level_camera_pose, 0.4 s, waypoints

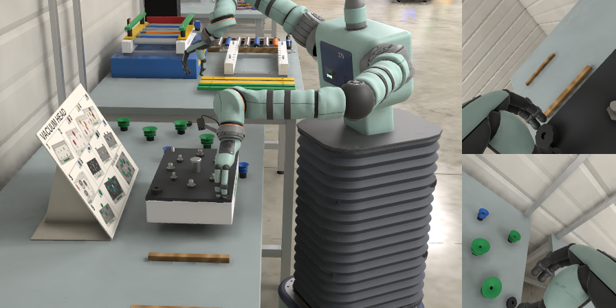R -119 532 2075, 0 100 0, -88 0 48, 38, tips 12 14 104, 20 64 106, 6 65 105. L -19 630 1372, -1 100 0, 9 0 100, 36, tips 13 -15 104, 20 -64 106, 5 -63 105. Base. Camera 750, 0 37 93, 100 0 0
R470633769500600500412500548038t500500500i500500500m500500500 L495658593499600500509500600036t500500500i500500500m500500500 B500500500

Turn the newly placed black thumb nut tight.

L495657593499600500441500580036m500499500
